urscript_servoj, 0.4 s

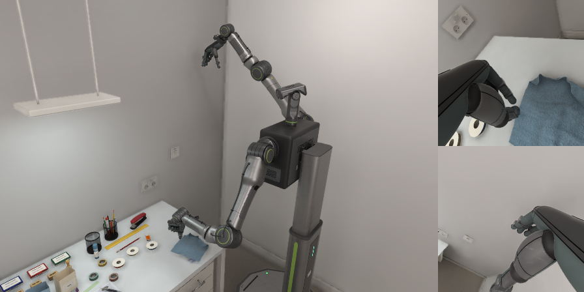R joints 135 17 8 14 -104 14, 708 -64 1771, 1 0 -100, 100 0 1, 114, tips 18 -13 147, 25 124 148, 5 125 149, -15 125 145, -33 123 122. L joints -6 34 96 52 -56 -32, 481 451 812, 0 1 -100, -88 47 0, 0, tips 18 -44 147, 19 -67 149, 7 -52 88, -11 -48 78, -25 -46 71. Torso joints 895. Camera -611 1406 1950, 60 -72 -36, -76 -65 3
servoj([2.3588, 0.2948, 0.1329, 0.2436, -1.8074, 0.2496]) # right
rq_move(0) # right
set_thumb([0.018, -0.013, 0.147]) # right
set_index([0.025, 0.124, 0.148]) # right
set_middle([0.005, 0.125, 0.149]) # right
set_ring([-0.015, 0.125, 0.145]) # right
set_little([-0.033, 0.123, 0.122]) # right
servoj([-0.1026, 0.6000, 1.6813, 0.9107, -0.9861, -0.5561]) # left
rq_move(255) # left
set_thumb([0.018, -0.044, 0.147]) # left
set_index([0.019, -0.067, 0.149]) # left
set_middle([0.007, -0.052, 0.088]) # left
set_ring([-0.011, -0.048, 0.078]) # left
set_little([-0.025, -0.046, 0.071]) # left
set_torso([0.895])

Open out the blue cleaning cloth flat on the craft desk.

servoj([2.3577, 0.2951, 0.1352, 0.2437, -1.8085, 0.2497]) # right
servoj([-0.1205, 0.6217, 1.6717, 1.1158, -1.1047, -0.9232]) # left
set_thumb([0.018, -0.043, 0.147]) # left
set_index([0.019, -0.069, 0.149]) # left
set_middle([0.007, -0.052, 0.089]) # left
set_ring([-0.011, -0.048, 0.079]) # left
set_little([-0.025, -0.046, 0.072]) # left
